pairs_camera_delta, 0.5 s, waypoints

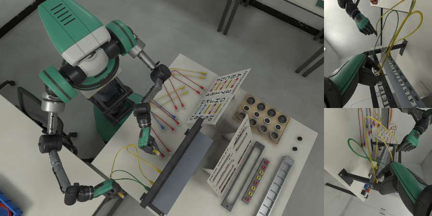R -204 415 989, 65 65 40, 58 -76 28, 2, tips 16 35 124, 16 59 126, 6 46 62, -10 43 56, -22 42 50. L -32 208 1002, 66 66 35, 60 -75 28, 2, tips 15 -36 124, 16 -60 126, 7 -45 63, -10 -43 56, -22 -42 51. Base. Camera 1310, 0 -36 -93

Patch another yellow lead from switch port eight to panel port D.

R: position x=+9 y=+0 z=+13 rotation rx=-1.6 ry=-0.2 rz=-5.0 grip=-2 thumb thumb_x=+1 thumb_y=+10 thumb_z=-3 index index_x=+1 index_y=-11 index_z=-3 middle middle_x=+0 middle_y=-1 middle_z=+1 ring ring_x=+0 ring_y=+0 ring_z=+0 little little_x=+0 little_y=+0 little_z=+0 | L: position x=+14 y=+40 z=+58 rotation rx=+0.3 ry=-0.7 rz=-0.3 grip=-2 thumb thumb_x=+1 thumb_y=-9 thumb_z=-2 index index_x=+1 index_y=+10 index_z=-3 middle middle_x=+0 middle_y=+0 middle_z=+0 ring ring_x=+0 ring_y=+0 ring_z=+0 little little_x=+1 little_y=+1 little_z=+1 | base forward=+0 left=+0 turn_left=+0.0
